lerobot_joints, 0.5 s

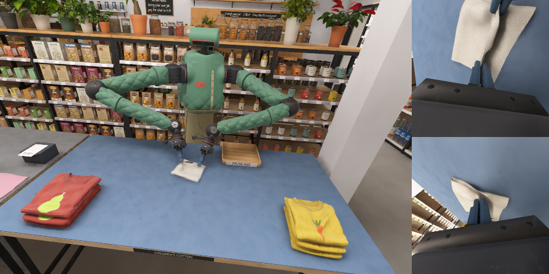R joints 86 60 -113 130 -153 57 18, 673 -227 32, 63 14 -76, -76 30 -58, 2. L joints 80 26 -102 111 44 -54 -14, 719 -127 31, 44 -41 -80, -77 30 -57, 4. Torso joints 655. Base. Camera 1597 -281 711, -85 18 -49, 18 98 5
{"right_j1.pos": 86.0, "right_j2.pos": 60.0, "right_j3.pos": -113.4, "right_j4.pos": 130.2, "right_j5.pos": -152.6, "right_j6.pos": 57.4, "right_j7.pos": 18.1, "right_grip.pos": 2, "left_j1.pos": 80.4, "left_j2.pos": 26.0, "left_j3.pos": -101.8, "left_j4.pos": 111.3, "left_j5.pos": 44.3, "left_j6.pos": -54.5, "left_j7.pos": -14.5, "left_grip.pos": 4, "t1.pos": 654.8, "forward.pos": 0.0, "left.pos": 0.0, "turn_left.pos": 0.0}

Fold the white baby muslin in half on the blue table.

{"right_j1.pos": 87.0, "right_j2.pos": 59.6, "right_j3.pos": -113.4, "right_j4.pos": 131.9, "right_j5.pos": -152.1, "right_j6.pos": 60.5, "right_j7.pos": 20.7, "right_grip.pos": 0, "left_j1.pos": 81.4, "left_j2.pos": 26.9, "left_j3.pos": -101.9, "left_j4.pos": 112.4, "left_j5.pos": 45.7, "left_j6.pos": -53.3, "left_j7.pos": -16.9, "left_grip.pos": 6, "t1.pos": 655.4, "forward.pos": 0.0, "left.pos": 0.0, "turn_left.pos": 0.0}
